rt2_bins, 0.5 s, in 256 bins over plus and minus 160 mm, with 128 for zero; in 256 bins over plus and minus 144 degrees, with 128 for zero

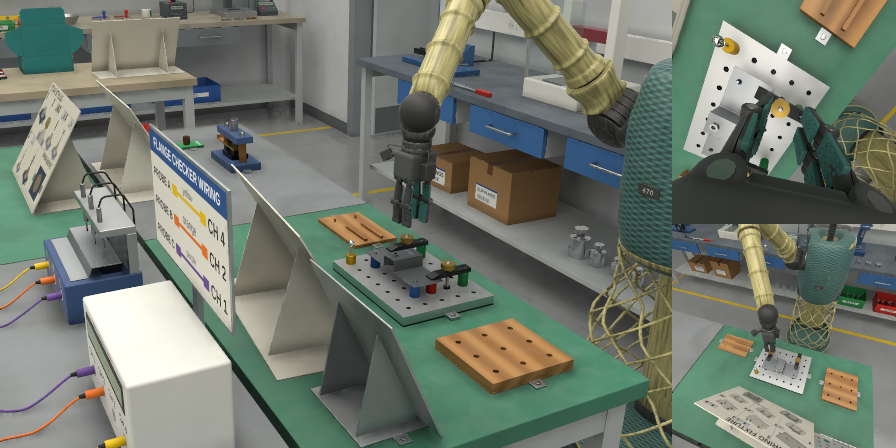R 759 -184 132, 3 -2 -100, -99 -17 -2, 40. Camera 1745 1141 753, -48 -80 -37, -86 51 1

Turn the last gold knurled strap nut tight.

0 98 132 164 116 118 149 78
